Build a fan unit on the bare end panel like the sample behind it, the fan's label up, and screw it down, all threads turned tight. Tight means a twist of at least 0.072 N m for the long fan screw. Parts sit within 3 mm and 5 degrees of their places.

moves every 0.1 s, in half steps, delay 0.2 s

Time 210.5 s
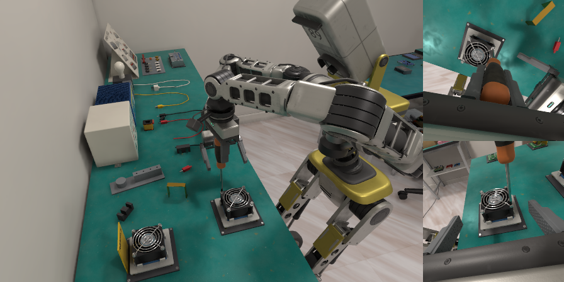C536 R508641413522538410403500477110e519604529 L502620398500600500470500595029e555558349

L501504498500608500500
L501504498500608500500
L501504498500608500500
L499504497500608500500e493520489
L499506497500610500500
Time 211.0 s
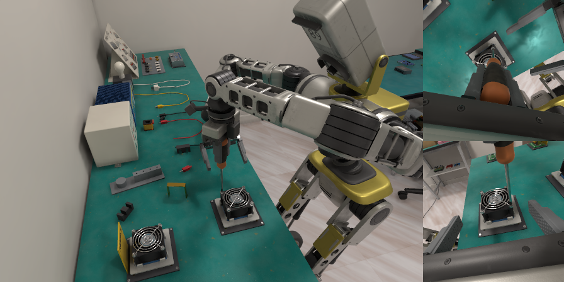C536 R508641412522538410403500477110e519604529 L503620397500600500564500577029e553564346

L498506499500608500500
L498506499500608500500
L498506499500608500500
L498506499502608501500e494516494
L498506499501608498500
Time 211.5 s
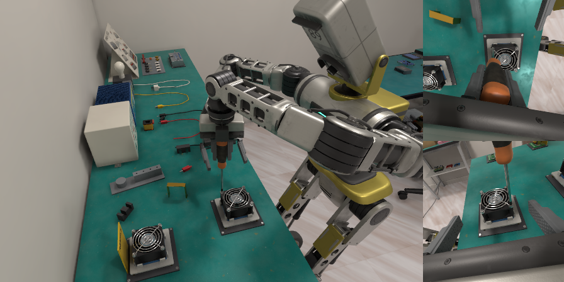C536 R508641413522538410403500477110e519604529 L503620397500600499599500487029e551570344

L498506499500606500500
L497506501500582500500
L497506501500554500500
L499506502500528500500
L500506500
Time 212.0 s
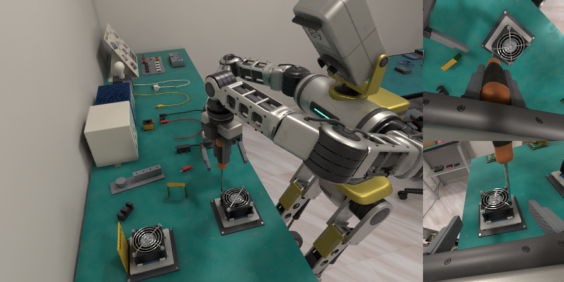C536 R508641412522538410403500477110e519604529 L502620397500600500557500418029e549574343

hold
hold
L499490502500496500500
L503476499500486500500
L518476491500474500500
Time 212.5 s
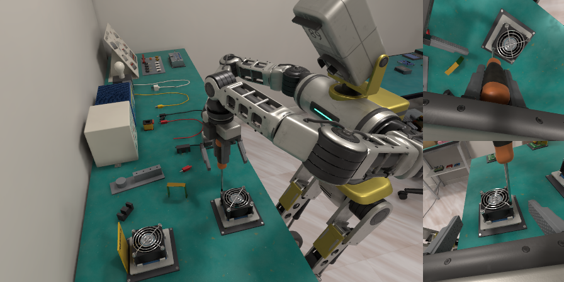C536 R508641412522538410403500477110e519604529 L502620397500600500551500414029e549574342

L536490480500466500500
L548498470500462500500
L556498466500460500500
L560500465501460498500
L557500466501462498500e545486454
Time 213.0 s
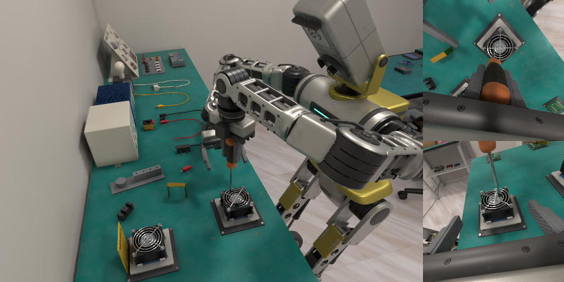C536 R508641412522538410403500477110e519604529 L509616393499600500570500429029e553572337

L550500470500462500500
L542500476500456500500
L525500487501432498500
L509500497501404498500
L502500501500392500500e515472507
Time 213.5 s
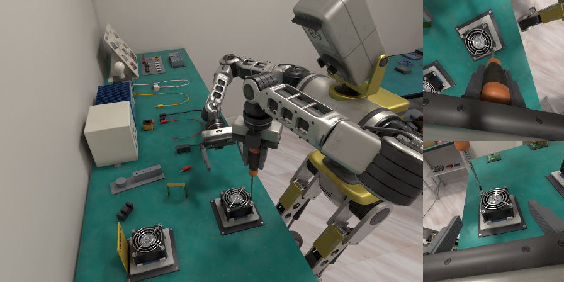C536 R508641412522538410403500477110e519604529 L524616384499600500594501466029e564569325

L499500502499390502500
L499498502500388500500
L499500502500388500500e513470513
L497500501500388500500
L499500502500388500500
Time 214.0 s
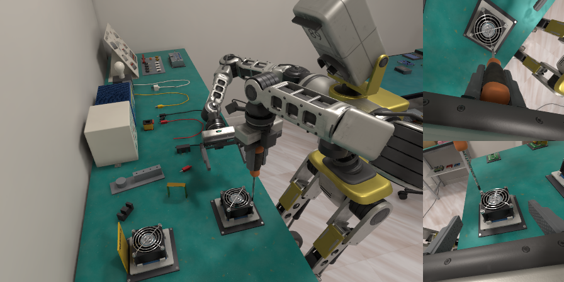C536 R508641412522538410403500477110e519604529 L524616384500600500579500562029e568562327

L499500502500388500500e516470516
L500500500499390502500
L498498499499390502500
L497500501500388500500e515468524
L497500501500388500500
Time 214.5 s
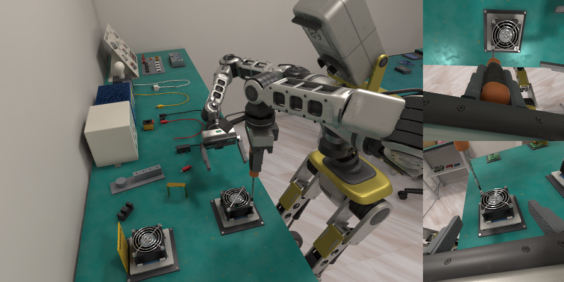C536 R508641412522538410403500477110e519604529 L524617384499600500487500599029e572554331

L498498499500388500500
L499500497500390500500
L499500497500390500500e518466533
L500500500500388500500
L500498500500396500500e511484518
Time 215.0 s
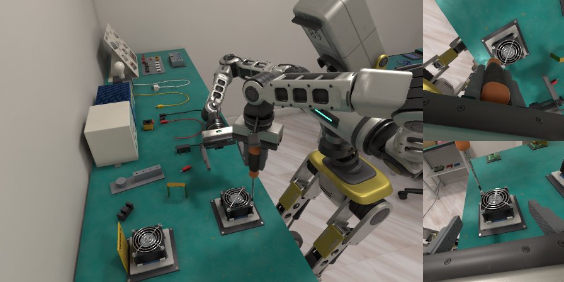C536 R508641412522538410403500477110e519604529 L523617384500600500408500538029e576546337

L500500500500434500500
hold
hold
L500500500500500500500
hold
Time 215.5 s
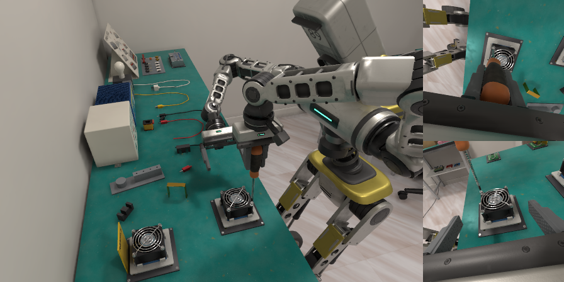C536 R508641412522538410403500477110e519604529 L523617384500600500402500478029e579542342

hold
L500510500
L500518500500508500500
L500514500500546500500
L499506502500588500500
L500508500500608500500
L500506500500612500500
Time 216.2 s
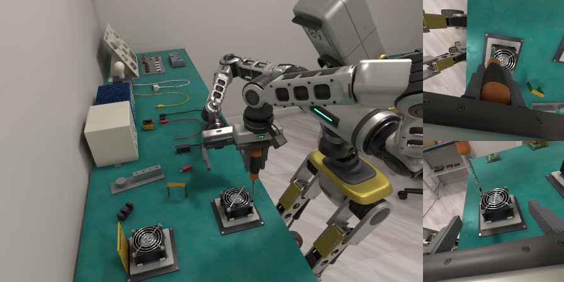C536 R508641413522538410403500477110e519604529 L523619384500600500400500492029e577543341

L502504501502612501500
L500504500502612501500
L501504498500612500500
L501506498500612500500e486530479
L501504498502612501500
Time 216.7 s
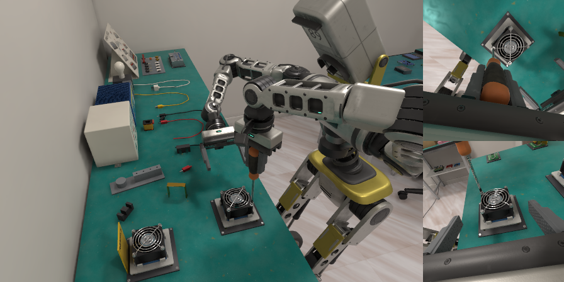C536 R508641412522538410403500477110e519604529 L524619385500600500441500581029e572552333

L501504498500614500500
L500504500500614500500e487530483
L499506497500612500500
L499506497502612501500
L499504497502612501500e489530488
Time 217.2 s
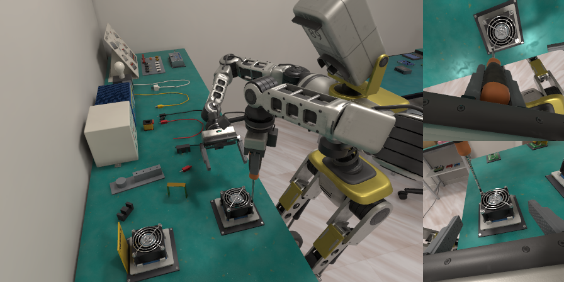C536 R508641412522538410403500477110e519604529 L524619384500600499540501592029e568560328

L498504499500612500500
L498506499500612500500
L498504499502612501500e490528491
L498504499503612499500
L498504499502614501500
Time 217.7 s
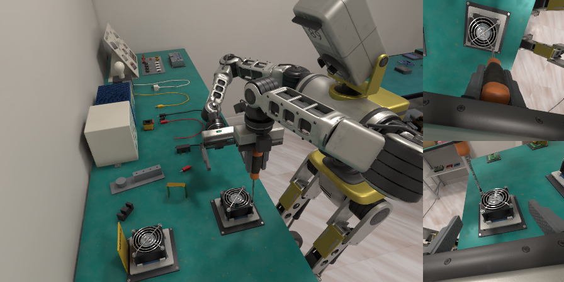C536 R508641413522538410403500477110e519604528 L524619384500600499599500512029e565568325

L497504501500614500500e491522495
L497504501500612500500
L497504501500612500500
L497504501503612499500
L497504501503604499500
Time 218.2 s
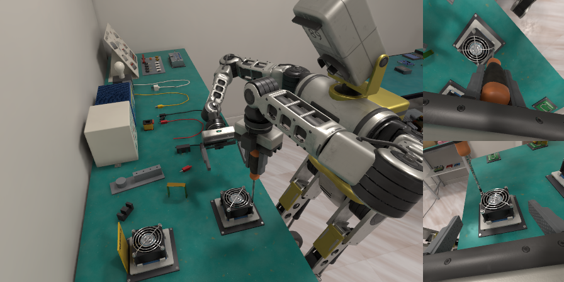C536 R508641413522538410403500477110e519604529 L524619384500600499560500420029e562574324

L497496501500560500500e496508501
L499490502500508500500
L500488500502452501500
L501494498502410501500e511478499
L503498499500392500500
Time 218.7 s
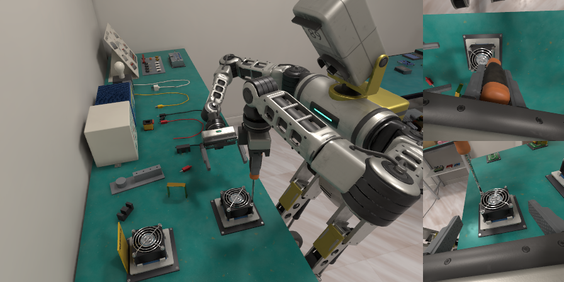C536 R508641413522538410403500477110e519604529 L523618384500600500500500400029e560578324

L503500499500390500500
L502500501500392500500e512476502
L502500501500392500500
L502498501500390500500
L502500501500390500500e513474506
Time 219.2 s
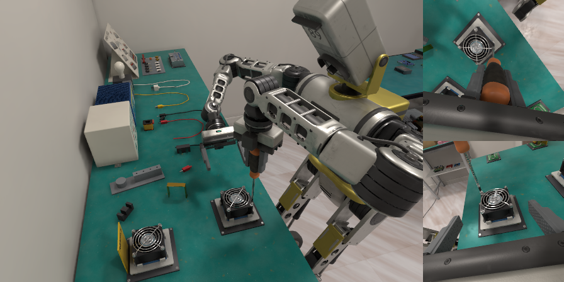C536 R508641412522538410403500477110e519604529 L524617384500600500580500441029e563572324

L500500500500390500500
L501498503500390500500
L499498502499390502500e514470509
L499500502499390502500
L501500503500390500500
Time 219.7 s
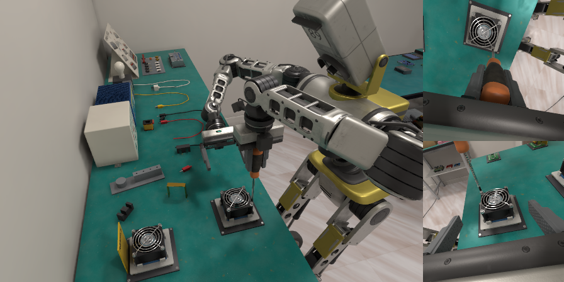C536 R508641412522538410403500477110e519604529 L524617384500600500592500538029e566565326

L499500502500390500500e515470513
L499498502500390500500
L499498502500390500500
L498500499500390500500
L498500499500390500500e518466521
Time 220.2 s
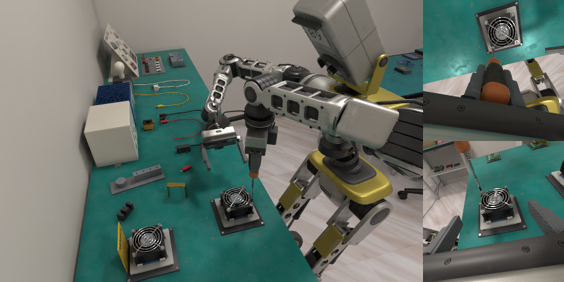C536 R508641412522538410403500477110e519604528 L524617384500600500525500597029e570557329

L497498501499390502500
L497498501499390502500
L498500499500390500500
L499500497500390500500
L500498500500390500500e520466534
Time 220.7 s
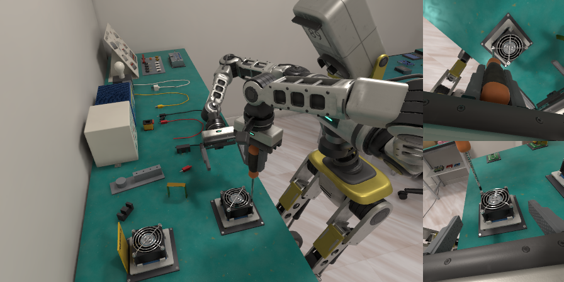C536 R508641413522538410403500477110e519604529 L524617385500600500423500564029e574549335

L500498500500398500500
L498498499500436500500
L498500499500476500500
hold
hold
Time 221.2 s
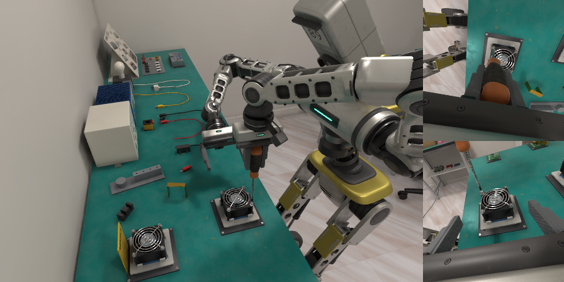C536 R508641413522538410403500477110e519604529 L523617384500600500402500480029e578542342

L502508501
L502516501500508500500
L502512501500546500500
L500504500500588500500
L500504500500608500500
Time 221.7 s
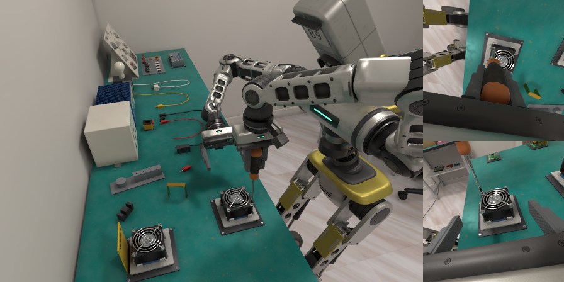C536 R508641412522538410403500477110e519604529 L523619384500600500402500480029e578542342

L500504500502612501500
L502504501502614501500
L500504500500614500500e485532474
L500504500500612500500
L501504498500612500500
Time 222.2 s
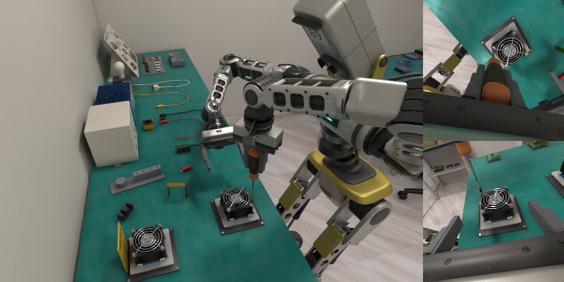C536 R508641413522538410403500477110e519604529 L524619385500600500419500559029e573550334

L501504498502612501500e487532477
L501504498502614501500
L501504498500614500500
L499504497500612500500e488530485
L499504497502612501500
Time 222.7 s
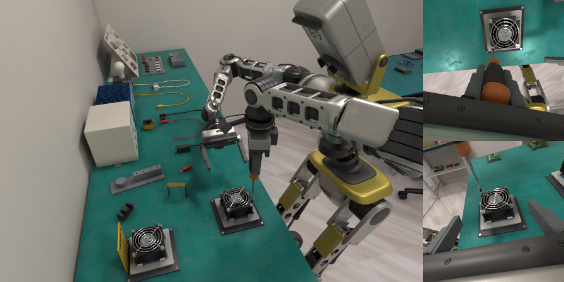C536 R508641412522538410403500477110e519604529 L524619384500600500520500598029e570558329

L499504497502612501500
L498504499500614500500e487528489
L498504499500614500500
L498504499500612500500
L496504499503612499500e490528492
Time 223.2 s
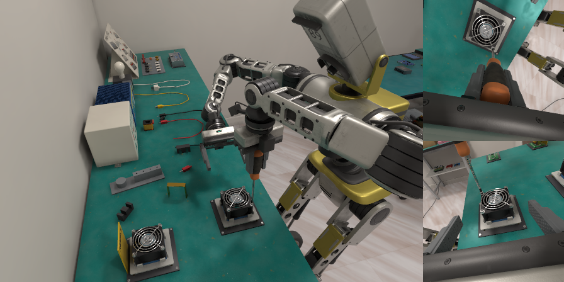C536 R508641412522538410403500477110e519604529 L524619384500600499595500532029e566566325

L496504499503612499500
L497504501502612501500
L497504501502614501500
L497504501502614501500e491522497
L497504501502612501500
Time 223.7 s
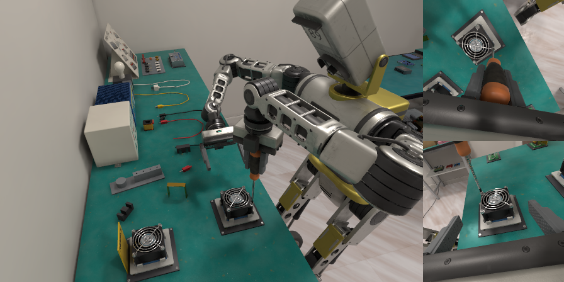C536 R508641412522538410403500477110e519604528 L524619384500600499576500435029e563573324

L497504501500604500500
L497496501500562500500
L499490502502508501500
L500488500502452501500
L501494498500410500500e512476502
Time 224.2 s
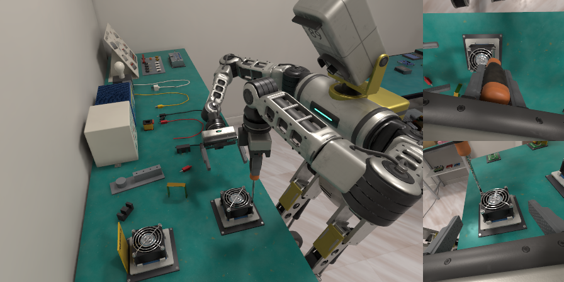C536 R508641413522538410403500477110e519604529 L523619384500600499498499400029e561578324

L501498498500392500500
L503498499500390500500
L502500501500392500500e512474502
L502500501500392500500
L502500501500390500500
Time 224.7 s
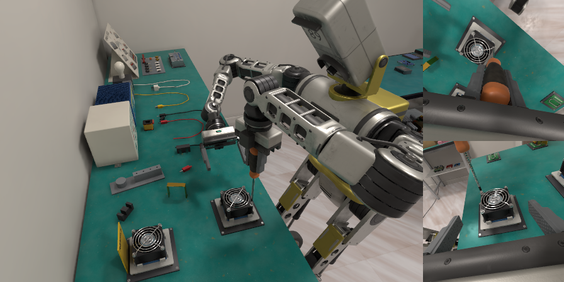C536 R508641412522538410403500477110e519604529 L524617384500600500567500426029e563573324

L502500501502390501500
L502500501500390500500e515472507
L501498503500390500500
L499498502500390500500
L500500500500390500500e513470511
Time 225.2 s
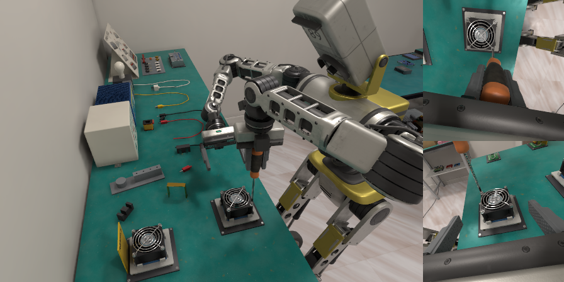C536 R508641412522538410403500477110e519604529 L524618384500600500598500519029e566566325

L499500502499390502500
L499498502499390502500
L499500502500390500500
L499500502500390500500e515468520
L499500502500390500500
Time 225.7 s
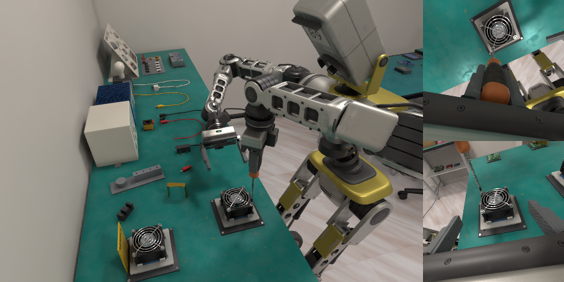C536 R508641413522538410403500477110e519604529 L524617384499600500535500594029e570558328

L500498500500390500500
L498498499500390500500
L498498499500390500500e517466527
L497500501500390500500
L498500499500390500500
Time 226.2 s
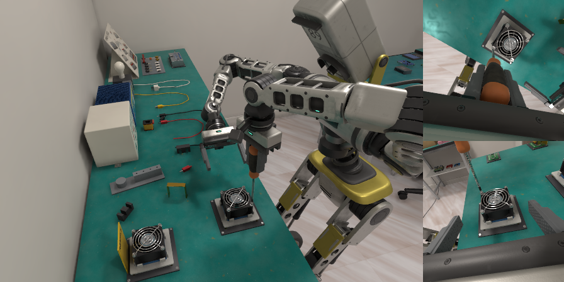C536 R508641412522538410403500477110e519604529 L524618384500600500438500578029e573551334

L498500499500390500500
L499498497500398500500
L500498500500436500500
L500500500
L500500500500496500500
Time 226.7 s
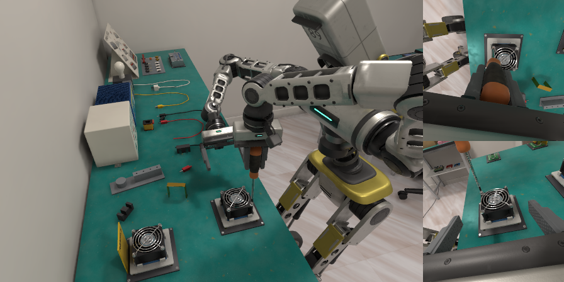C536 R508641412522538410403500477110e519604528 L523618384500600500400500497029e578542342

L500500500
hold
hold
L500508500
L500516500500508500500
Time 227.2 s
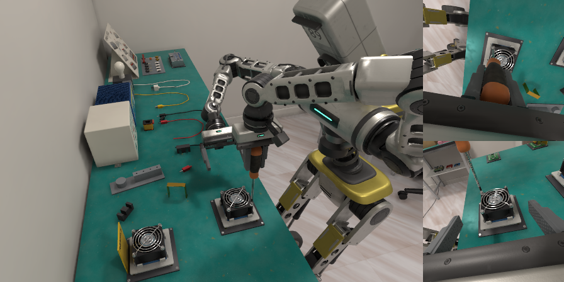C536 R508641412522538410403500477110e519604528 L523618384500600500402500478029e578542342

L502512501500546500500e493512489
L502506501500588500500e489522475
L502504501500608500500
L500504500500612500500
L500504500500612500500
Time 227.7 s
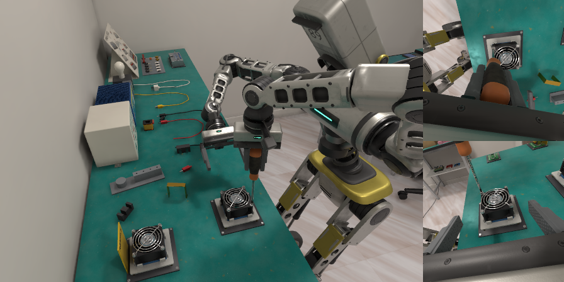C536 R508641413522538410403500477110e519604529 L524619385500600500402500521029e577544340

L501504498500612500500
L501504498502614501500e485532474
L501504498502614501500
L501504498500612500500
L501504498500612500500
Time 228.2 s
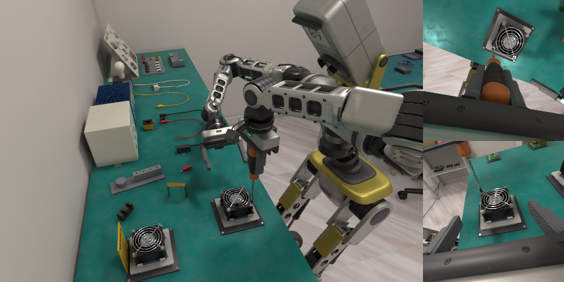C536 R508641412522538410403500477110e519604529 L524619384500600500469500595029e572553332

L501504498502612501500e489530482
L501504498502612501500
L498504499500614500500
L498504499500614500500
L498504499502612501500e489528488
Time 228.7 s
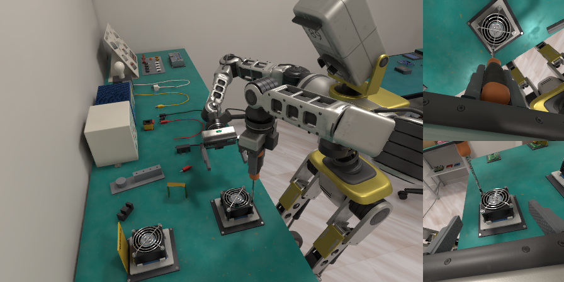C536 R508641412522538410403500477110e519604529 L524619384500600499566501575029e569561327

L499504497502612501500
L498504499502612501500
L496504499503612499500e490528492
L496504501503614499500
L497504501502614501500
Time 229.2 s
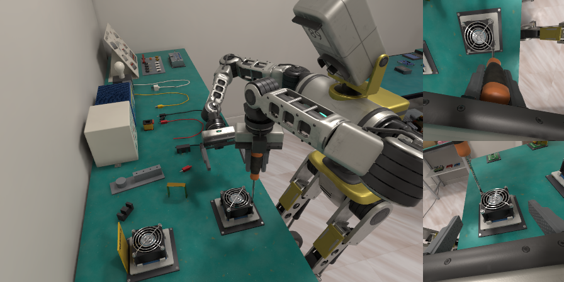C536 R508641412522538410403500477110e519604529 L524619384500600499598500481029e565568325

L499504502502612501500
L497504501502612501500e491524495
L497504501500612500500
L497504501500604500500
L499496502503562499500
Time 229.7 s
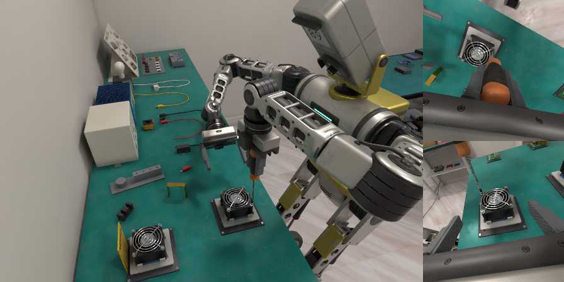C536 R508641412522538410403500477110e519604529 L524619384500600499533500406029e562575324

L500488500503508499500
L500488500502452501500e508482501
L500494500500410500500e512474502
L503500499500394500500
L503500499500390500500
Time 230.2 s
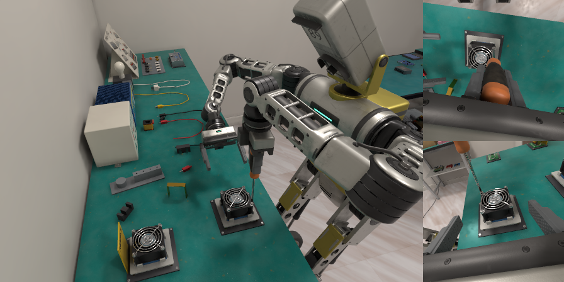C536 R508641413522538410403500477110e519604529 L523618384500600500522500402029e561576324

L503500499500390500500e511474504
L500500500500390500500
L502498501500390500500
L502498501500390500500
L501500503500390500500e514470509
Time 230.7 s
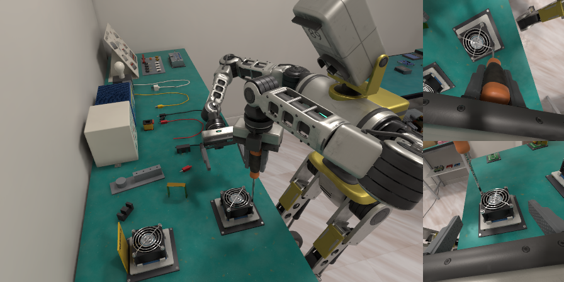C536 R508641413522538410403500477110e519604529 L524618384500600500591500458029e565570324

L501500503500390500500
L501498503499390502500
L499500502500390500500
L500500500500390500500e513470513
L499500502500390500500
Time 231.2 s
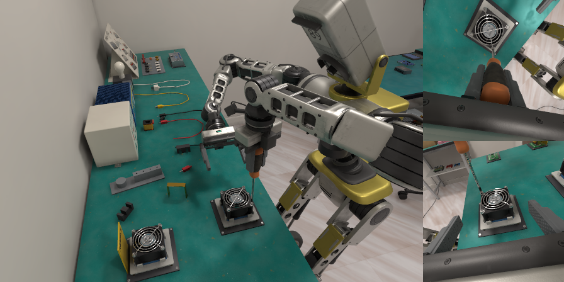C536 R508641412522538410403500477110e519604529 L524618384500600500576500565029e568563327

L499498502500390500500
L499500502500390500500e517468518
L498500499499390502500
L498498499499390502500
L497498501500390500500
